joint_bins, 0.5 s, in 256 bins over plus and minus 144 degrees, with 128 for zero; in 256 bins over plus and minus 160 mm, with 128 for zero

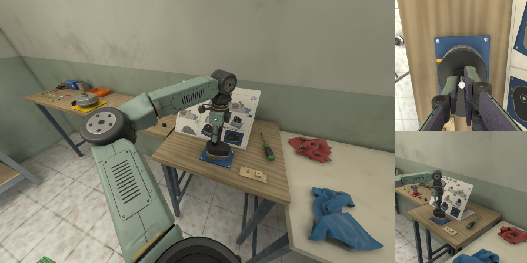R joints -45 108 78 102 69 99 -128, 690 -75 966, -2 2 -100, 92 -39 -3, 7. Torso joints 615. Base. Camera 242 1 1357, 78 1 -62, 1 -100 0

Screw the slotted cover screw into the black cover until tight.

128 127 129 129 129 127 128 11 128 128 128 128
